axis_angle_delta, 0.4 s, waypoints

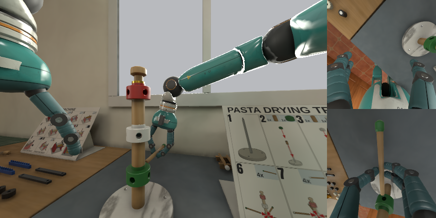R 533 -223 105, 17 19 -97, -73 -64 -25, 7, tips 0 -13 146, 12 12 146, -12 12 147. L 418 64 192, 0 0 -100, 0 -100 0, 126, tips 0 75 145, 12 -74 147, -12 -74 147. Base. Head -31 0. Camera 186 -45 254, 86 -51 0, -51 -86 0

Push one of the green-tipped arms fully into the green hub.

right position: -0.3 0.5 -0.2; rotation: -0.08 -0.14 0.99 3.0; gripper: 0.0; thumb: 0.0 0.7 -0.3; index: 0.0 -0.6 -0.2; middle: 0.0 -0.7 -0.2
left position: 0.0 0.0 0.0; rotation: 0.36 -0.93 0.06 0.5
base: 0.0 0.0 0.0
